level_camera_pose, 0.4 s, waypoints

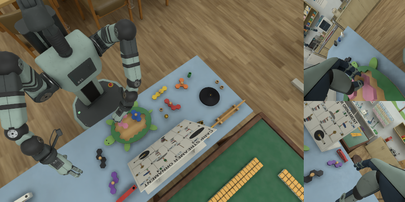R -341 839 35, 0 100 0, 73 0 -68, 81, tips 13 -11 103, 20 89 104, 5 90 105, -8 33 56. L -178 988 288, 0 100 -1, 71 1 71, 6, tips 13 -28 104, 19 -48 105, 5 -45 105, -9 -36 47. Base. Camera 1797, 0 93 37, 100 0 0
R415710259500600500573500432081t500500500i500500500m500500500r500500500 L455747322500600499571501571006t500500500i500500500m500500500r500500500 B500500500

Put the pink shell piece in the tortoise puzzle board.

L456748322501600494571504570000t500493498i499504499m500504498
